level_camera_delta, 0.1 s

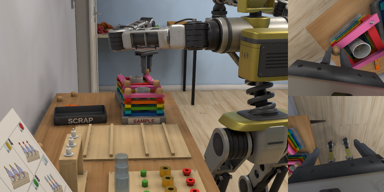R 335 266 1763, 0 100 0, 97 0 25, 110. L 14 384 1755, 0 100 0, -66 0 -75, 26. Base. Camera 509, 0 28 96, 100 -1 0

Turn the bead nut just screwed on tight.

R500500500 L500500500500554500474 B500500500
